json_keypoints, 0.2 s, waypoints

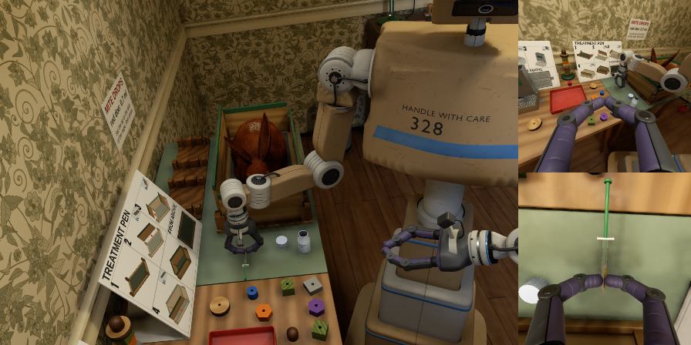R 246 -519 21, 1 0 -100, 43 -90 0, 1, tips 0 -10 129, 0 7 131. L 384 -88 339, -4 -93 -36, -99 -2 15, 0, tips 0 7 146, 0 -7 146. Base. Camera 964 -30 984, -69 -39 -61, -40 91 -12
{"right": {"points": [245.3, -519.6, 140.8, 241.9, -509.6, 20.8, 250.9, -528.4, 20.8], "thumb": [0.0, -10.0, 129.5], "index": [0.0, 7.4, 130.6]}, "left": {"points": [388.7, 23.6, 382.2, 374.4, -88.3, 340.1, 394.2, -87.9, 337.2], "thumb": [0.0, 7.0, 145.6], "index": [0.0, -6.6, 146.3]}, "base": [0.0, 0.0, 0.000]}

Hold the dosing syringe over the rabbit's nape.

{"right": {"points": [241.6, -522.0, 125.3, 237.9, -512.4, 5.3, 246.7, -530.7, 5.3], "thumb": [0.0, -5.1, 127.1], "index": [0.0, 0.6, 126.8]}, "left": {"points": [388.7, 23.9, 382.2, 374.3, -88.1, 340.1, 394.1, -87.7, 337.2], "thumb": [0.0, 4.4, 144.6], "index": [0.0, -3.3, 144.8]}, "base": [0.0, 0.0, 0.001]}
